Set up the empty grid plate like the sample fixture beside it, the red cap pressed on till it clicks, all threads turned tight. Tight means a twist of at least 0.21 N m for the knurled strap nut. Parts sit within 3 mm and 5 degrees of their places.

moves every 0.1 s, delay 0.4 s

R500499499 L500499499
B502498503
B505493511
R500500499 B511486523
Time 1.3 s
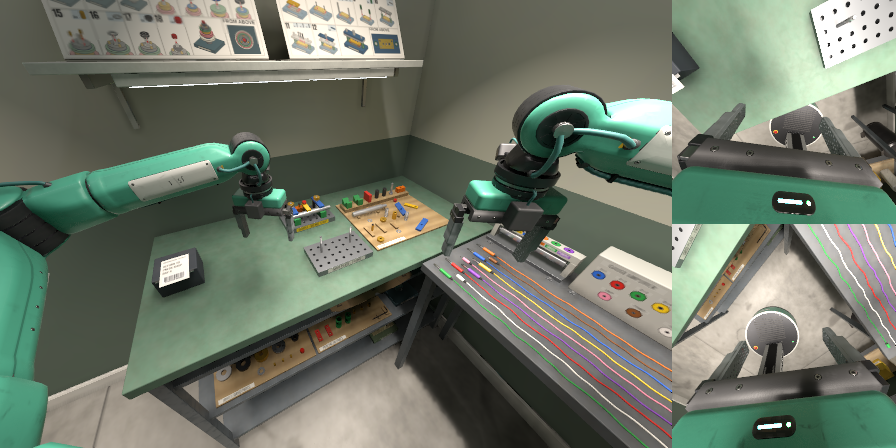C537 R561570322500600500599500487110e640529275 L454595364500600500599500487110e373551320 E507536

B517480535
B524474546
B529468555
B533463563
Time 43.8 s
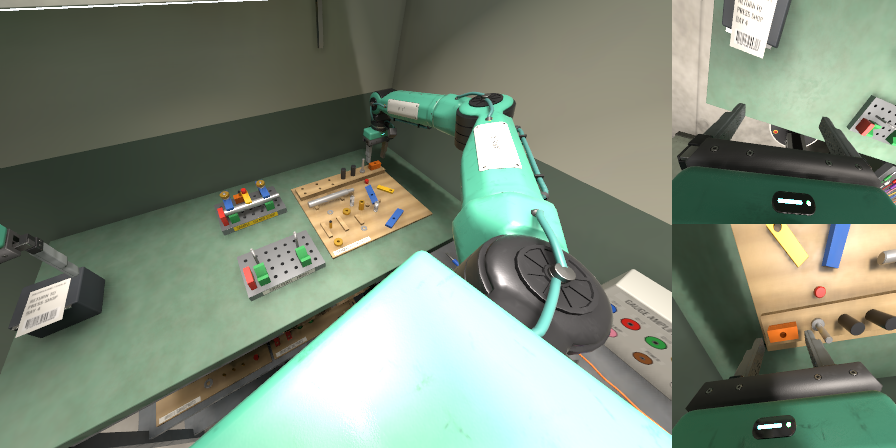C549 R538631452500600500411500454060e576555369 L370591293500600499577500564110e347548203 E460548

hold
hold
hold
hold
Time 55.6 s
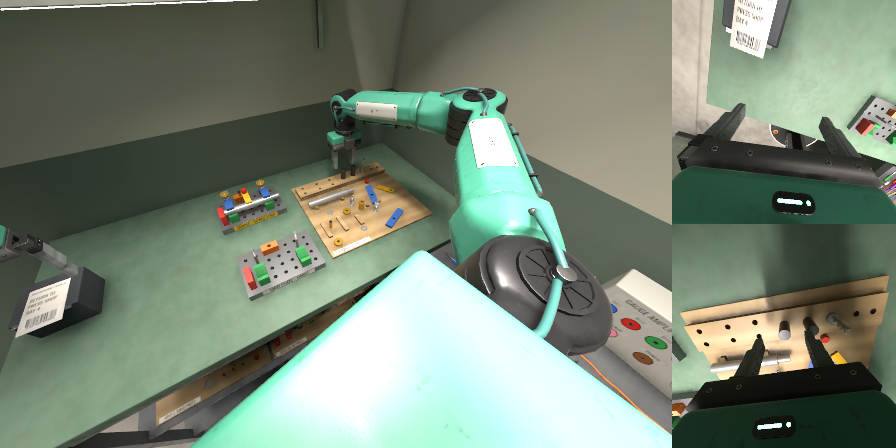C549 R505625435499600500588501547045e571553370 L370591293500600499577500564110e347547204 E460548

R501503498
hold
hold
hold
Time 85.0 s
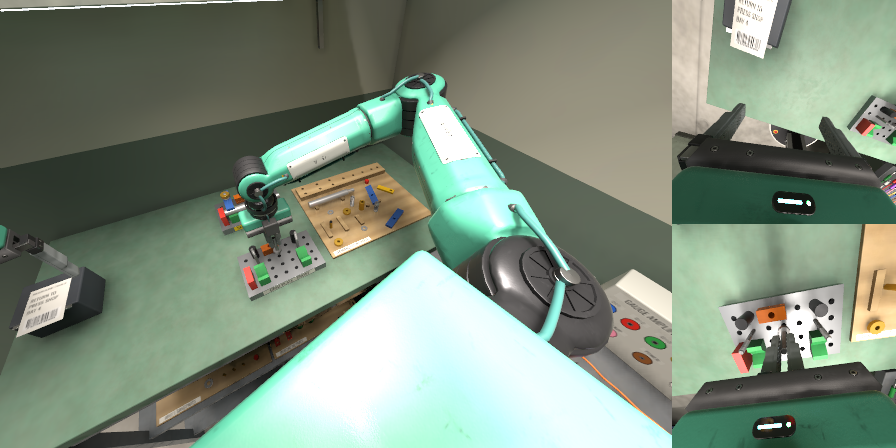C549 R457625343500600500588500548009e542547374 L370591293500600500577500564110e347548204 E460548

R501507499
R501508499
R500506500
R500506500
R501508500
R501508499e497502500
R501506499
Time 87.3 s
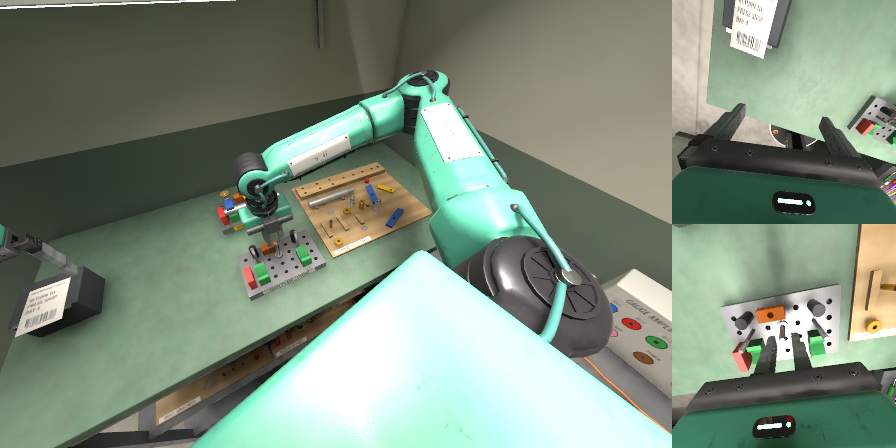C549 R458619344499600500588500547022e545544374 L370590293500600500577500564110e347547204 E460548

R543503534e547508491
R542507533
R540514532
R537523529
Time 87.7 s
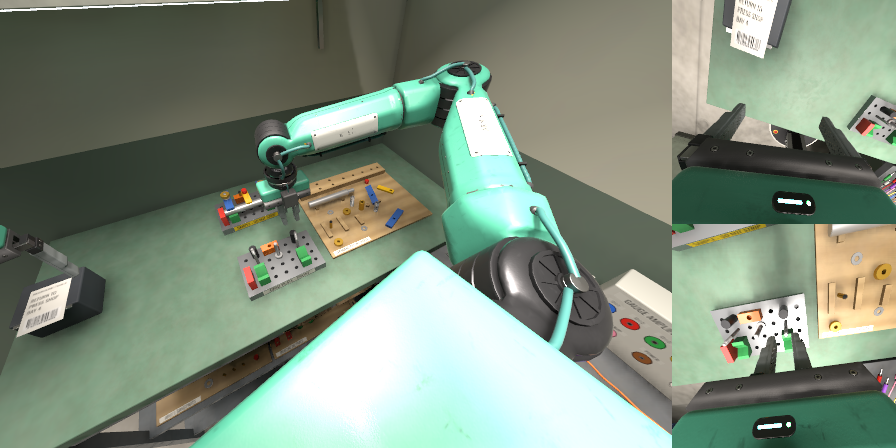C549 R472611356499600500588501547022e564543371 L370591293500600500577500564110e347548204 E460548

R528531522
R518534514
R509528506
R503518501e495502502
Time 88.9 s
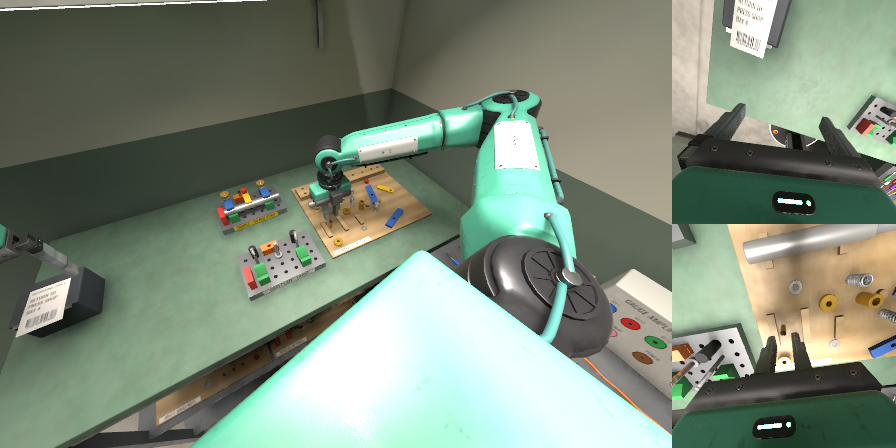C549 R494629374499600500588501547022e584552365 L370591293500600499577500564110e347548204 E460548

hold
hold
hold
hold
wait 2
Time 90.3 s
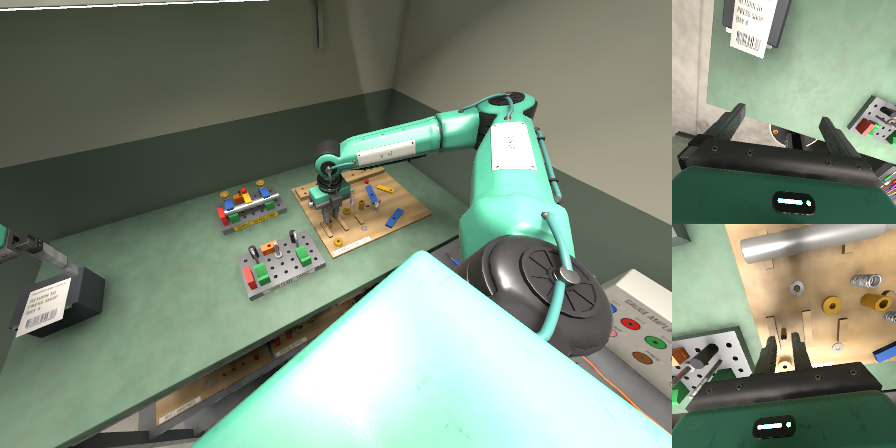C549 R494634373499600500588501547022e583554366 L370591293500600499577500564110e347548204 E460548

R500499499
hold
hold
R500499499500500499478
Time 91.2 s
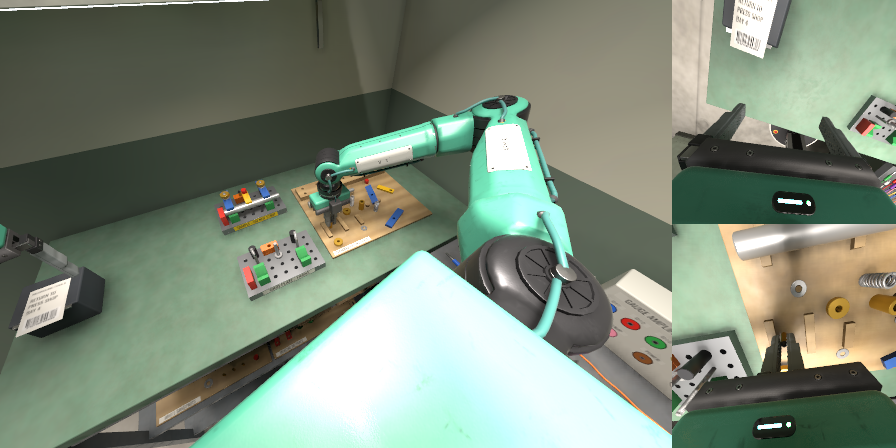C549 R494638373500600500588500547009e582554367 L370591293500600499577500564110e347548204 E460548

R500494499
R500484499
R495472496
R487462491e491486503
R474462484e477483508
R463470477e462486512
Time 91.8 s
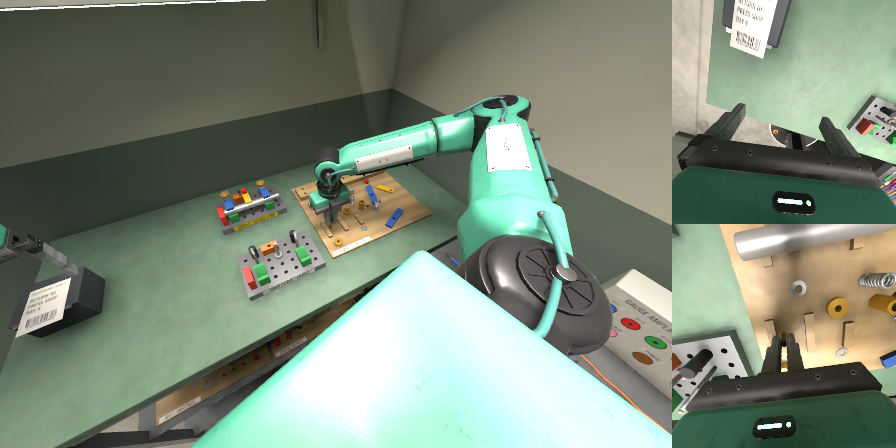C549 R493635373500600500588500547009e583554366 L370591293500600499577500564110e347548204 E460548

R455482473e453490514
R452491471e448492513
R451497471e444492510
R451500470
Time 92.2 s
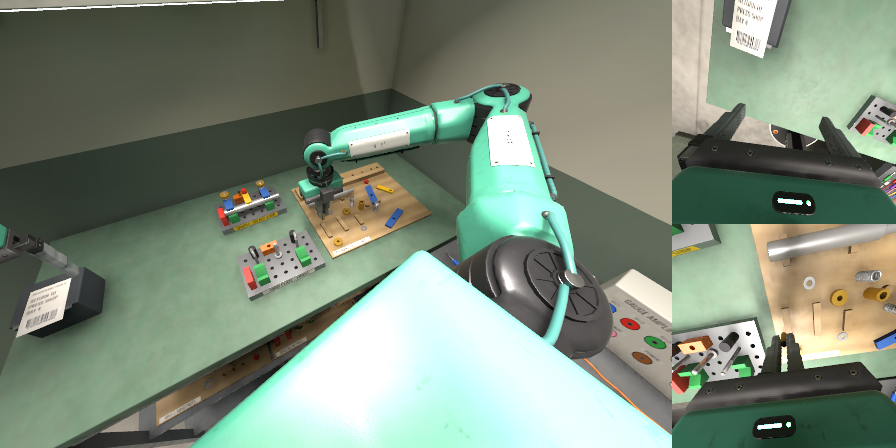C549 R484622368500600500588500547009e575548369 L370591293500600500577500564110e347548204 E460548

R454503472500500501500
R458507474
R469510480
R483512488
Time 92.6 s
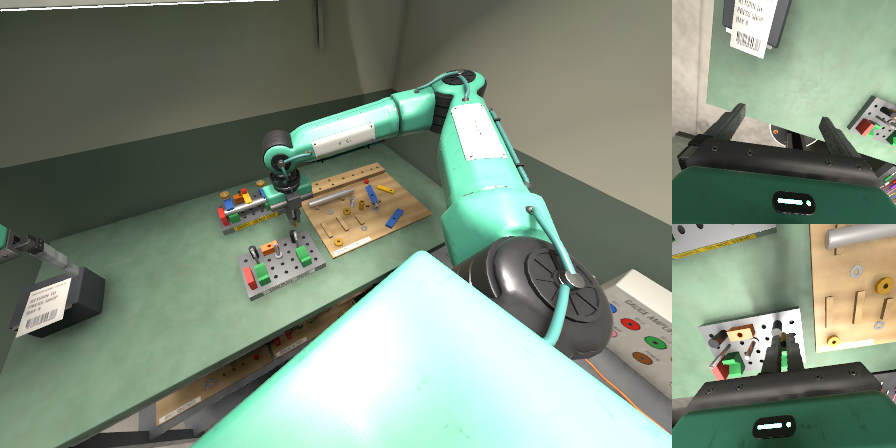C549 R463619356501600500588499547009e553544373 L370590293500600499577500564110e347547204 E460548

R494509496
R500505499
hold
hold
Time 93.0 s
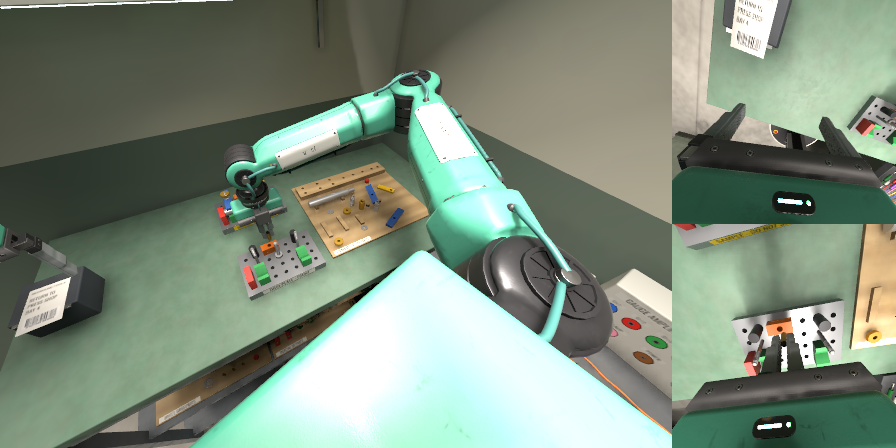C549 R450623348500600500588500547009e537546374 L370590293500600500577500564110e347547204 E460548

hold
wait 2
R502499500
hold
hold
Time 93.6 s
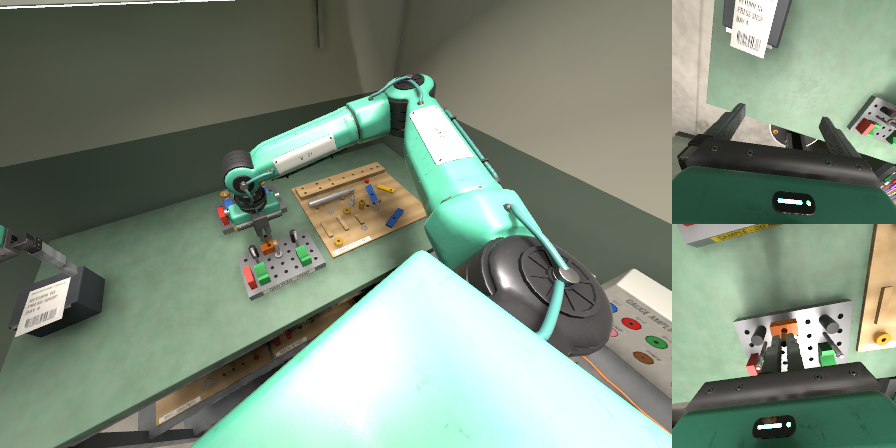C549 R449624348500600500588500547009e536547374 L370590293500600500577500564110e347547204 E460548

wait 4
R500503500
R500507499
R501509499
R501507499e496502500
R501508500e496502500
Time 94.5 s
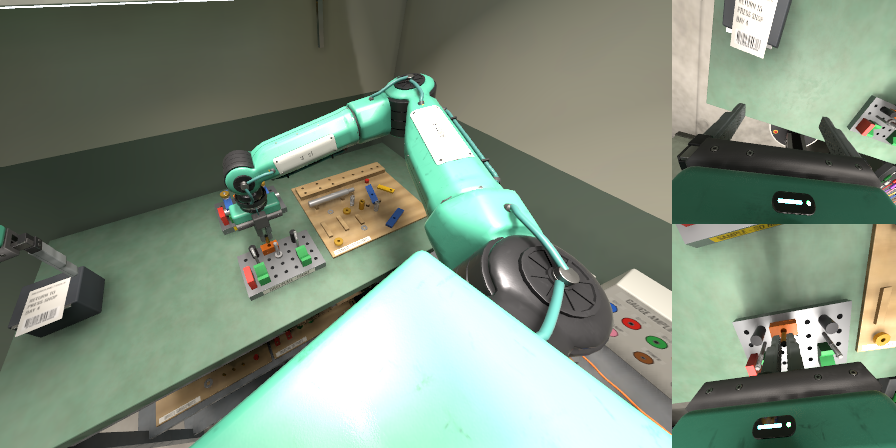C549 R450625348500600500588500547009e536547374 L370590293500600500577500564110e347547204 E460548

R501509499
R501509499
R500506500
R501503500
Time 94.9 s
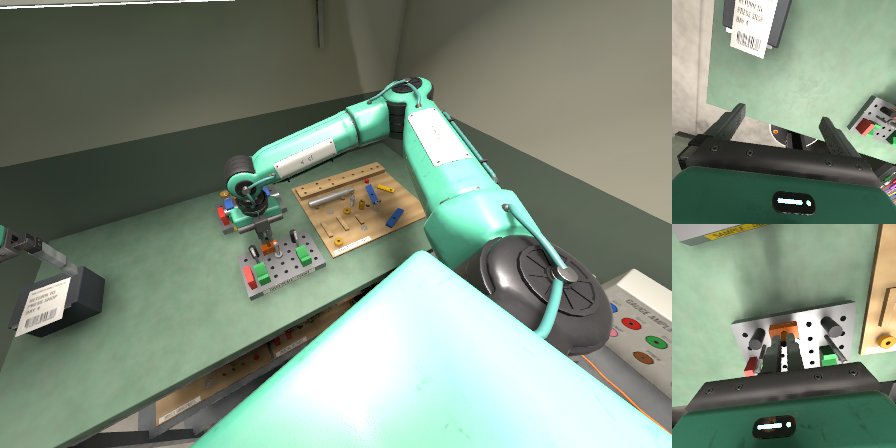C549 R449629348500600500588500547009e536549374 L370591293500600500577500564110e347547204 E460548

hold
R501500499
hold
R501500499500500500513
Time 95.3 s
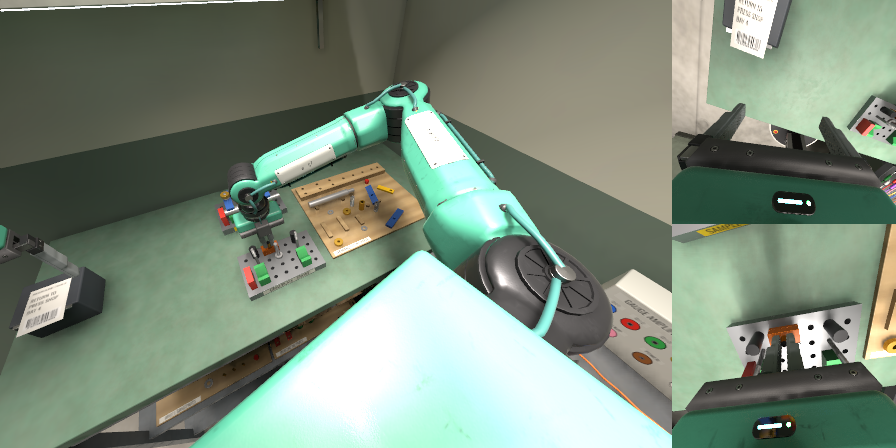C549 R449632348500600500588500547009e535551374 L370591293500600500577500564110e347548204 E460548

hold
R501500500
hold
R501497500
R501489499
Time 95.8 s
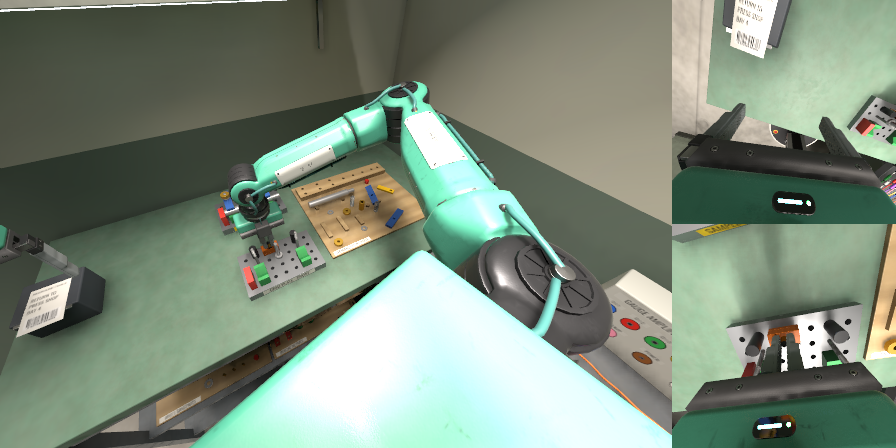C549 R450632348500600500588500547021e535551374 L370591293500600500577500564110e347548204 E460548

R502478501
R508471509500501500500
R515470518500505500500
R519478523500514500500
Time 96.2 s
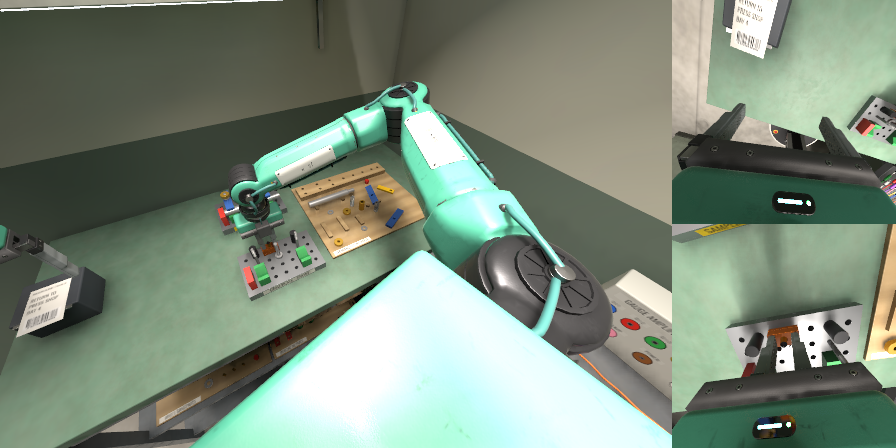C549 R450632348500600500588500547022e535550374 L370591293500600500577500564110e347548204 E460548

R519487524500524500500e522493499
R520494527500529500500
R522496530500529500500
R526499533500529500500
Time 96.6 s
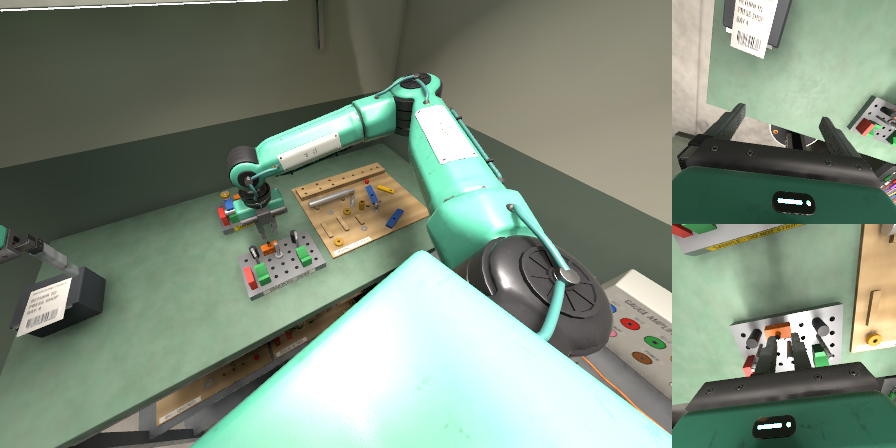C549 R453621353500600500591500542022e544546374 L370591293500600500577500564110e347548204 E460548

R528500535500530500500
R529501536500530500500
R528501537501529500500e523501496
R528501537501529500500
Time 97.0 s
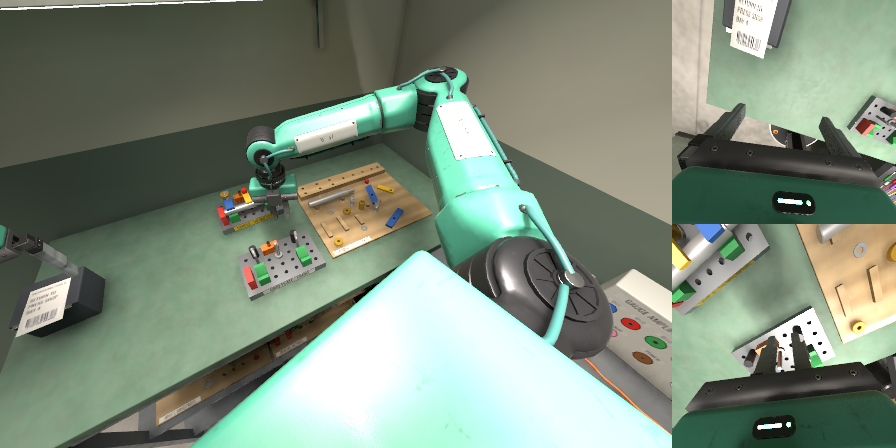C549 R462618365500600500600500503022e555545373 L370591293500600500577500564110e347547204 E460548

R527500536500529500500
R527502534500529500500
R525503531500529500500
R522505528501529499500
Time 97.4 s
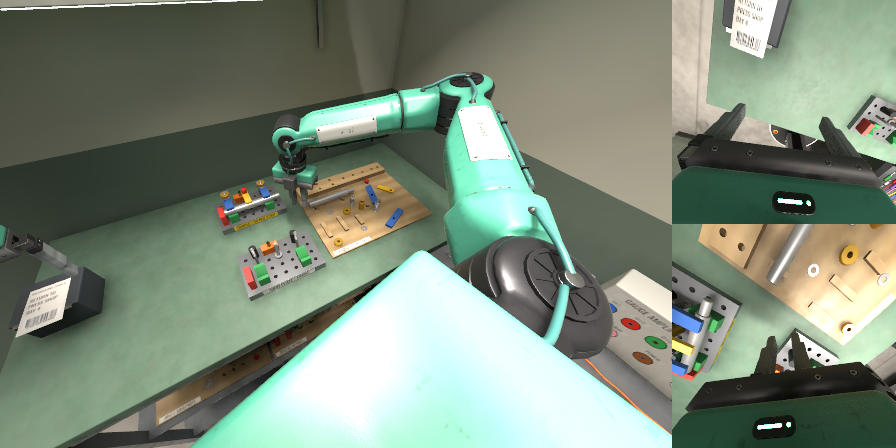C549 R473619381499600500592501461022e566546371 L370591293500600499577500564110e347547204 E460548

R519508525501528499500e504502499
R518516523501520500500e502505500
R517521521500511500500e502507500
R512522514500504500500
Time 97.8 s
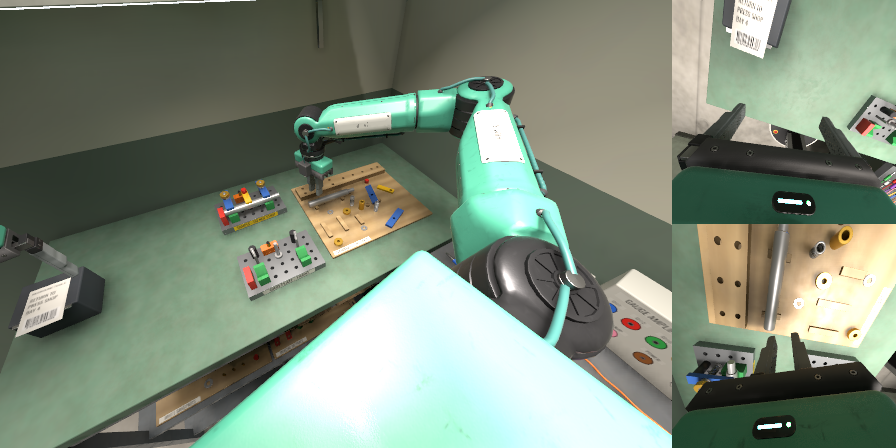C549 R484620395499600499568500426022e573548369 L370590293500600499577500564110e347547204 E460548

R505517506
R501508501501500500500
hold
R500499498
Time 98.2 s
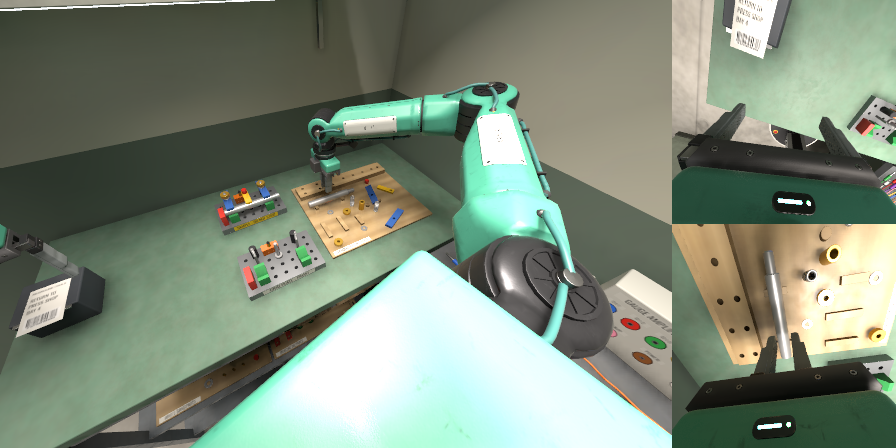C549 R491628404500600499547499412022e575550369 L370591293500600499577500564110e347548204 E460548

hold
hold
hold
R500499498
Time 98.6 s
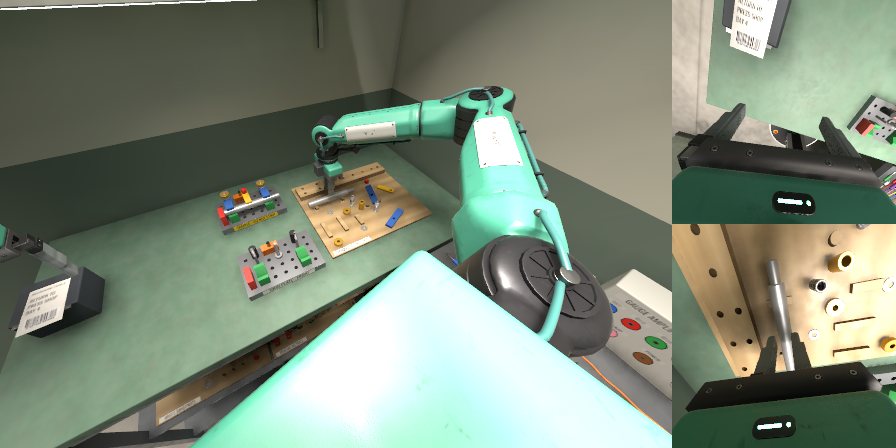C549 R492631405500600500547500411022e575551369 L370591293500600499577500564110e347547204 E460548

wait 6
R500505498500500500514
R499511498500501500500
R500516498
R500516499
R500513499
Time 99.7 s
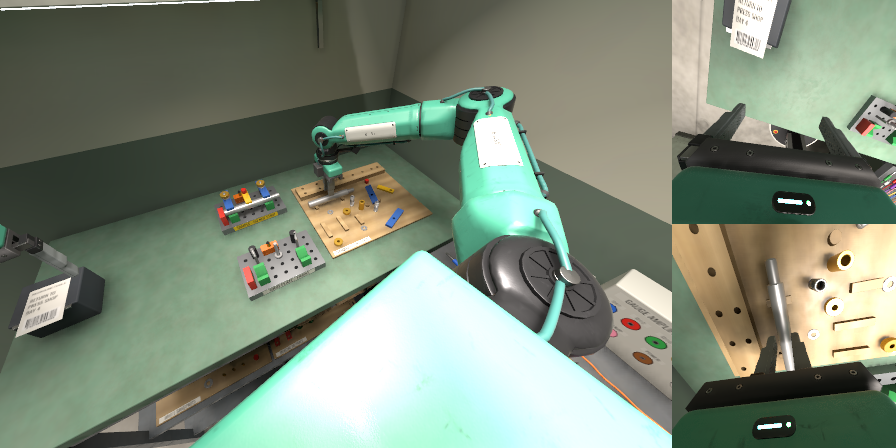C549 R492631405500600500547500412022e574552369 L370591293500600499577500564110e347547204 E460548

R500508499
hold
hold
hold
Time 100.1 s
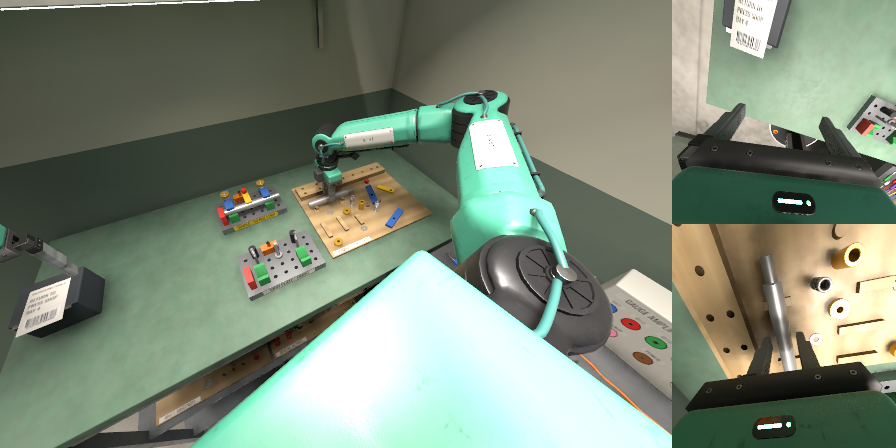C549 R492638405500600500546500411036e573554370 L370591293500600499577500564110e347547204 E460548

hold
hold
R500499499500500500464
hold
hold
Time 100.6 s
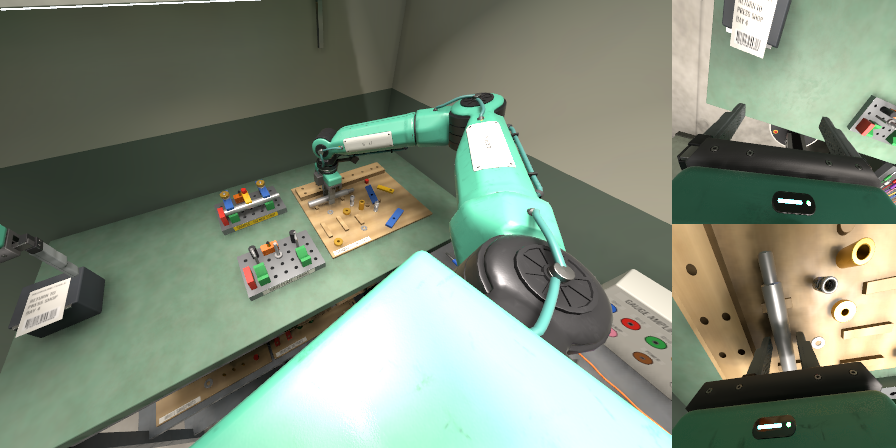C549 R492640405500600500546500411036e573554370 L370591293500600499577500564110e347547204 E460548

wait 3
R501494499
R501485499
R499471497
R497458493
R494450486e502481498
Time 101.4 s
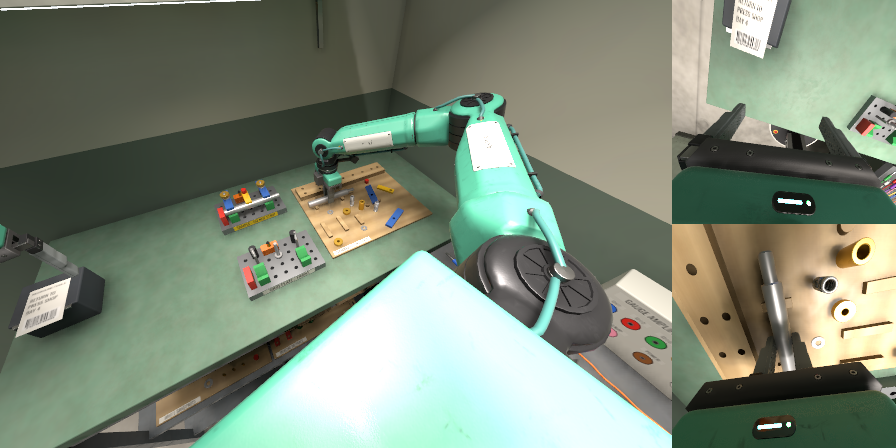C549 R491640405500600500546500411023e573554370 L370591293500600499577500564110e347547204 E460548

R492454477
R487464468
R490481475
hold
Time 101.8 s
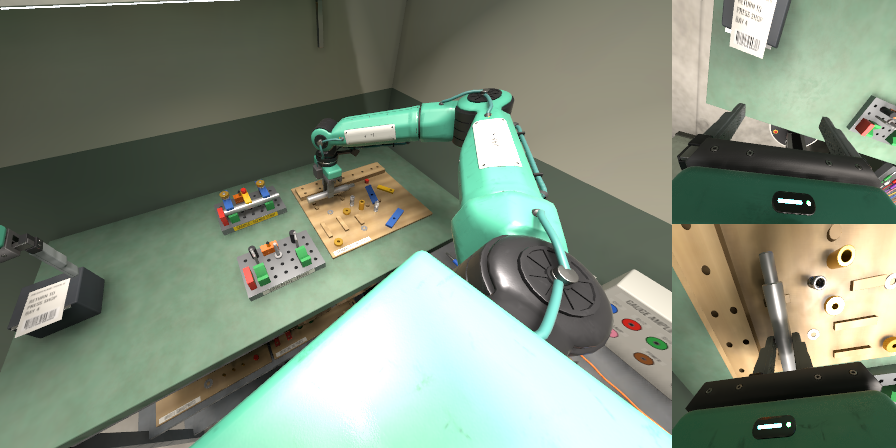C549 R491627403500600500546500411018e576549369 L370590293500600499577500564110e347547203 E460548

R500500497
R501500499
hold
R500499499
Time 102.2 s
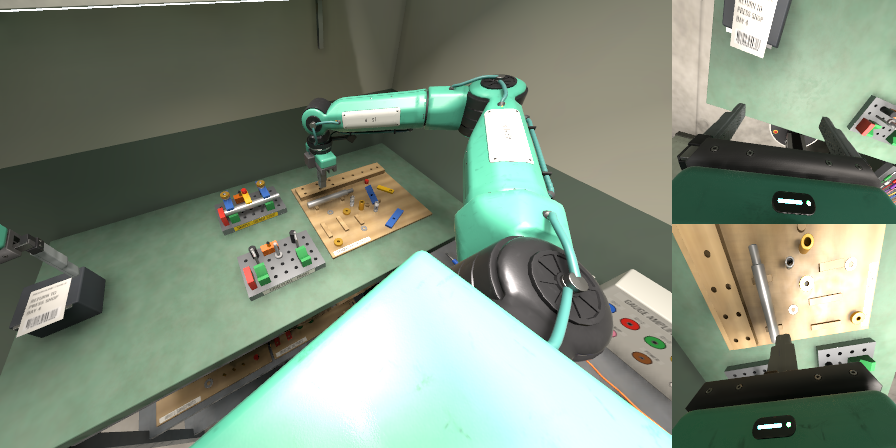C549 R487616394500600500546500411000e576546369 L370591293500600500577500564110e347548204 E460548

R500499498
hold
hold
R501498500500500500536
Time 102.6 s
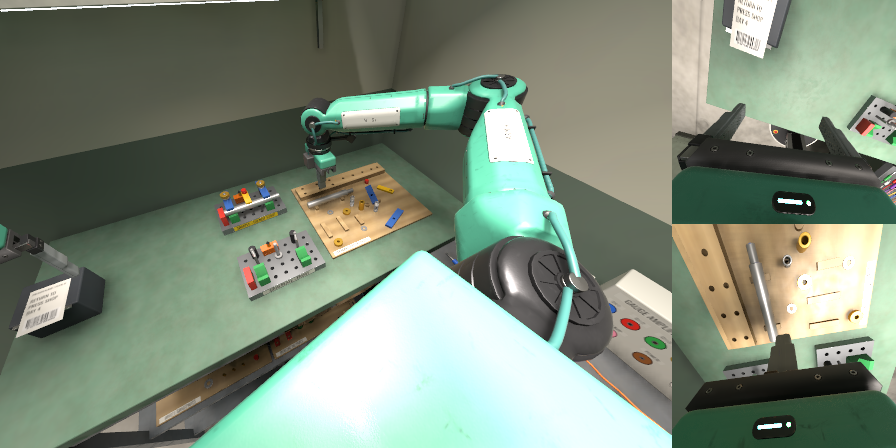C549 R487616394500600500546500411000e576546368 L370591293500600499577500564110e347548204 E460548

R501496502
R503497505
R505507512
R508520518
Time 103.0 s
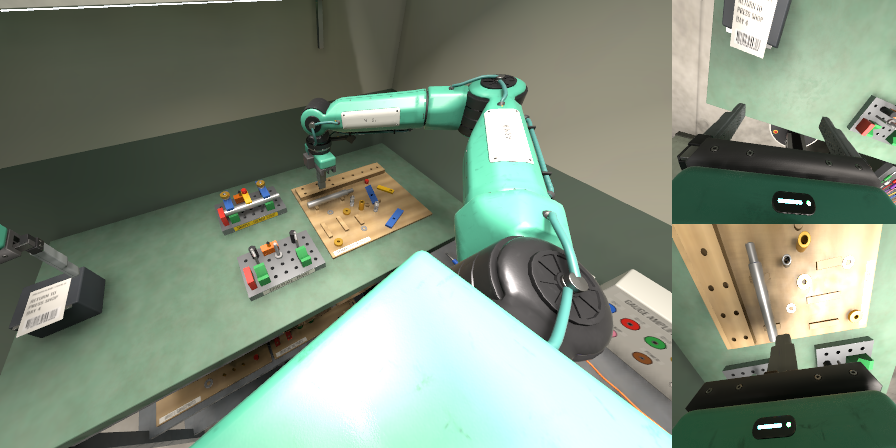C549 R487616393500600500546500411000e576546368 L370591293500600499577500564110e347548204 E460548

R509531520
R509534520
R506527513
R503517505
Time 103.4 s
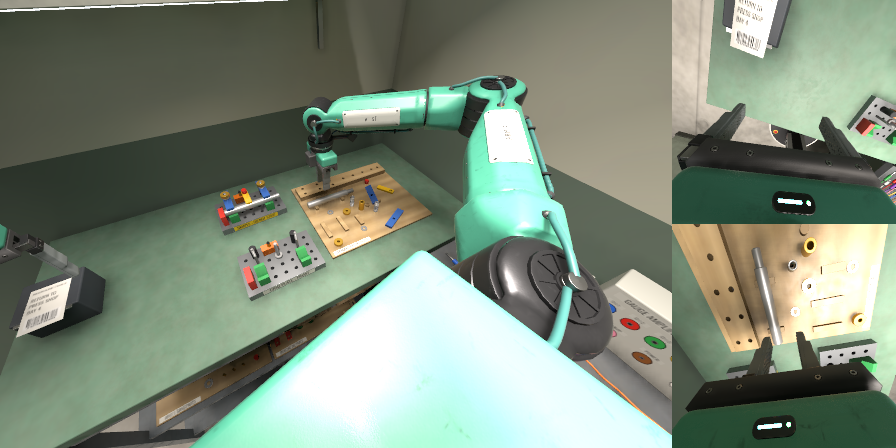C549 R489619399500600500546500411036e576548369 L370591293500600500577500564110e347548204 E460548

R501507500
hold
R500499499
hold
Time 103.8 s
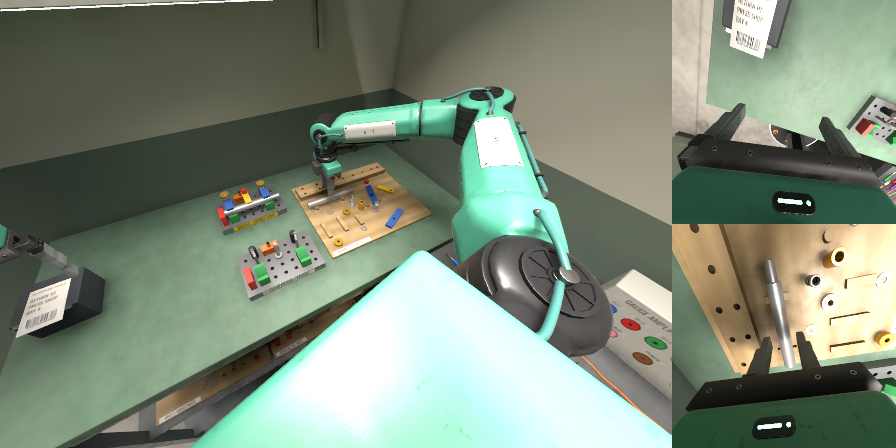C549 R491631404500600499546499411036e574552369 L370591293500600499577500564110e347548203 E460548

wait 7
R501505499500499501500
R500511499
R500516500
R500516500e491503503
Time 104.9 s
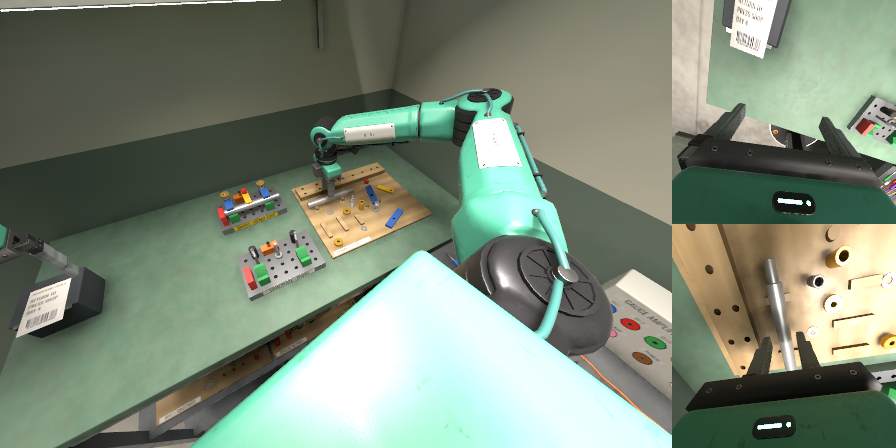C549 R491631404500600500546500411036e574552369 L370591293500600499577500564110e347548204 E460548

R501513499
R500508498
hold
R500500499
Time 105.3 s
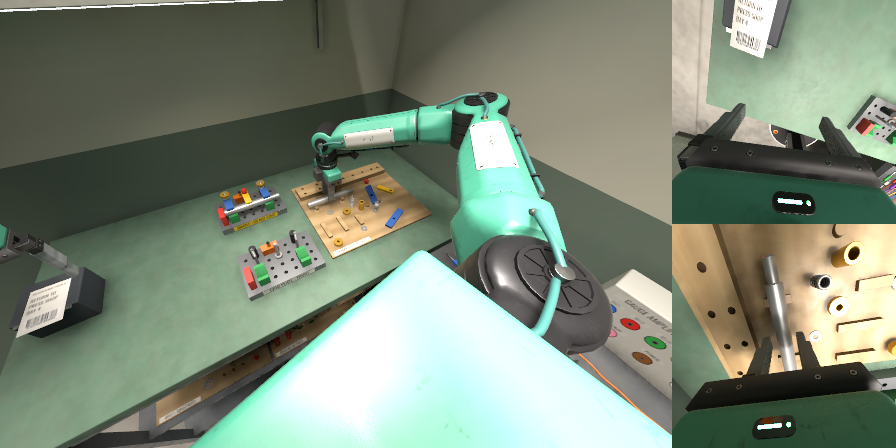C549 R491638405499600499547500412036e573554370 L370591293500600499577500564110e347548204 E460548

hold
hold
hold
R500499499500500500464
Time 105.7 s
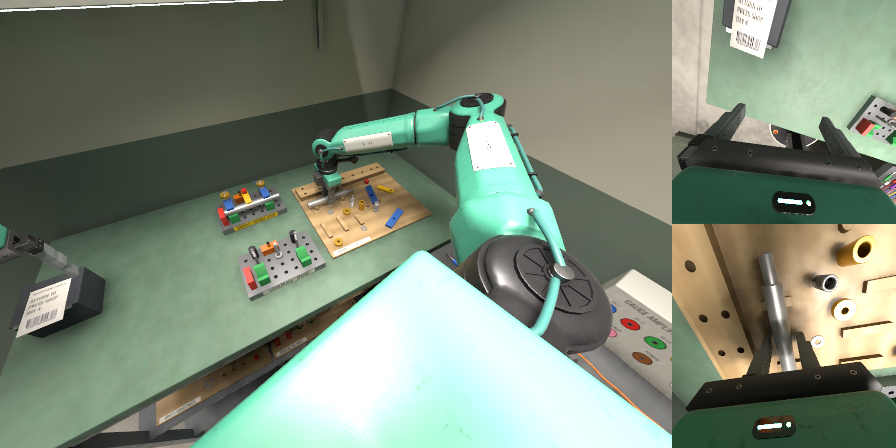C549 R491640405499600500547500412036e573555370 L370591293500600499577500564110e347548204 E460548

hold
hold
hold
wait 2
R500493499
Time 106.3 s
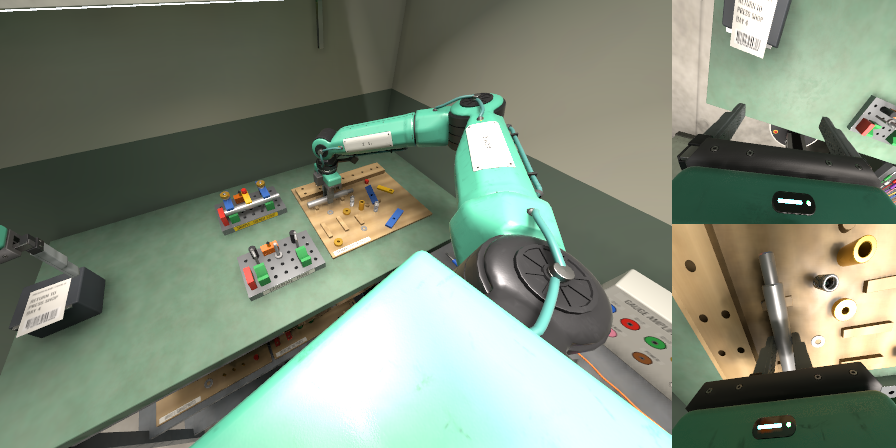C549 R491640405499600499547500411023e573555370 L370591293500600499577500564110e347548204 E460548

R500483498
R498468494
R496456486
R491451475
R485457463
R481468454e492486501
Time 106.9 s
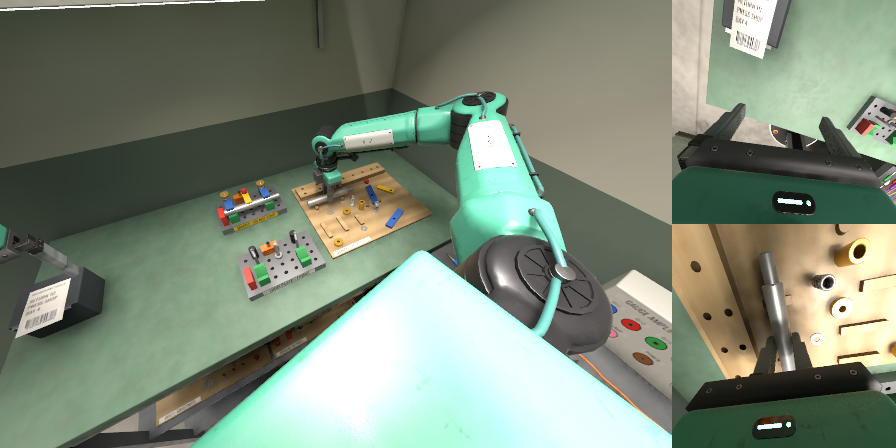C549 R491635403499600499547500411023e574553369 L370591293500600499577500564110e347548203 E460548

R479479449e486489503
R478486446e484491504
R478489445e479493505
R478490445e476491505
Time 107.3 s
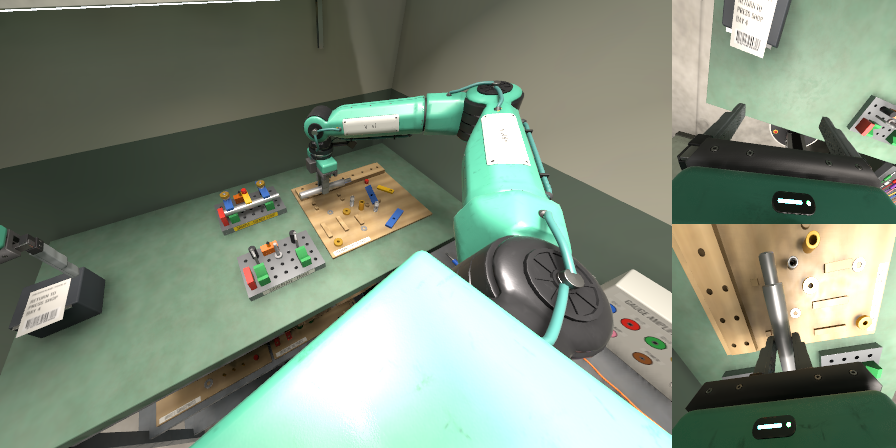C549 R485618391499600500547500411023e575547369 L370591293500600499577500564110e347548203 E460548

R478490445e472490505
R478491445
R478492444
R479499446500499500500
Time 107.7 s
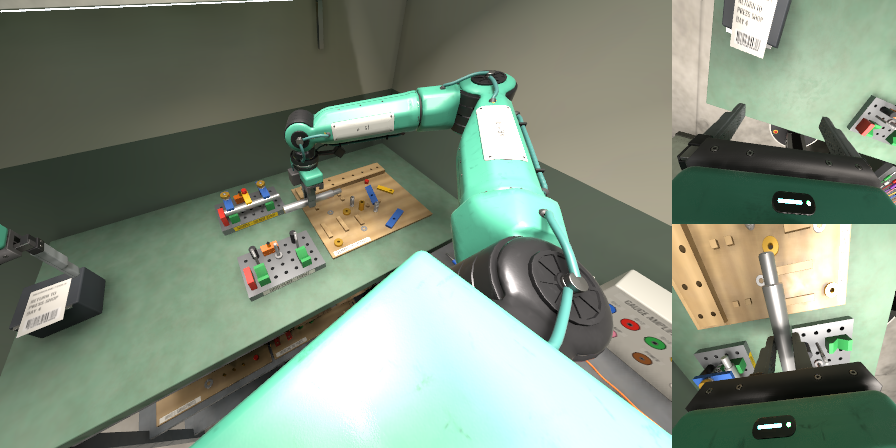C549 R476614369500600500547500412023e568544370 L370591293500600499577500564110e347548203 E460548

R480509448
R484522457e459505503
R489533470e468512503
R495534483e478515502
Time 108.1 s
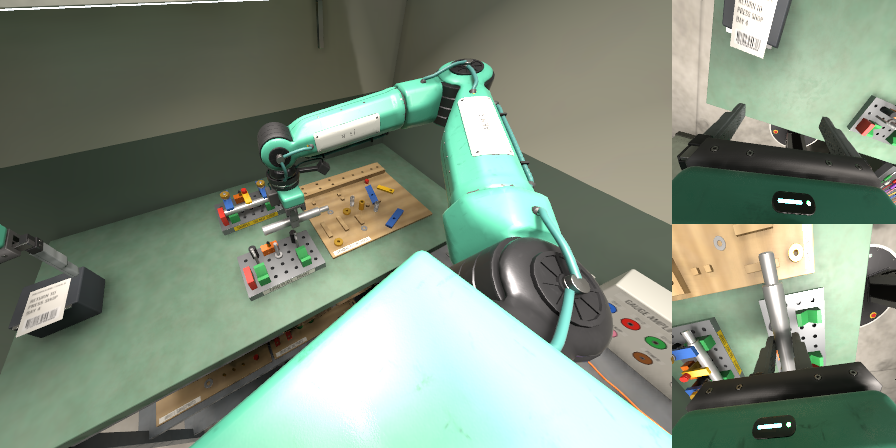C549 R467612347500600500547500412023e555540372 L370591293500600499577500564110e347547204 E460548

R499525493
R501513499
R501504500
hold
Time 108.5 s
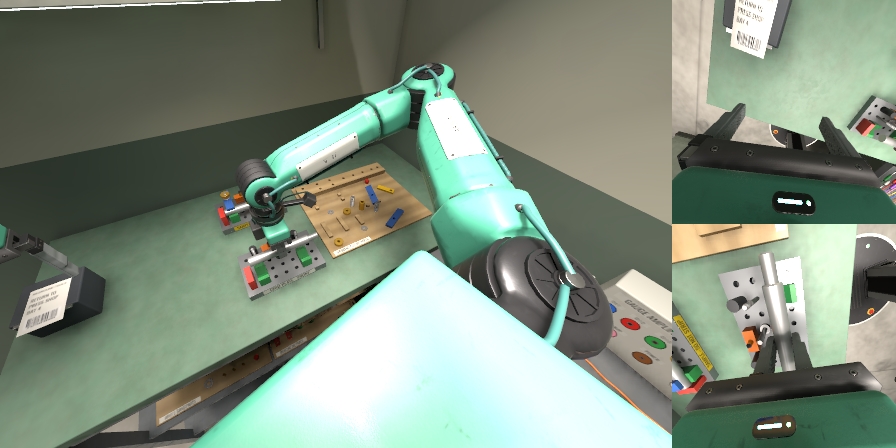C549 R462625333500600500547500412023e542544374 L370591293500600499577500564110e347548204 E460548

hold
hold
hold
hold
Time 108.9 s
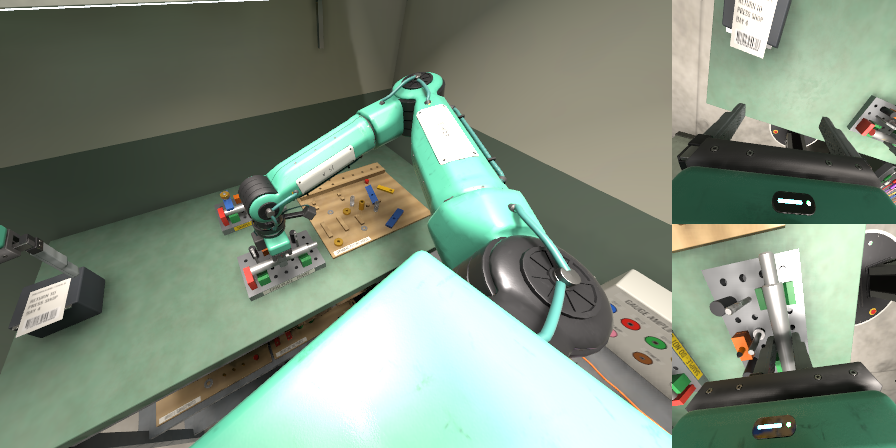C549 R462629333500600500547500412023e541547374 L370591293500600500577500564110e347548204 E460548

hold
R502498500
hold
hold
R501497499
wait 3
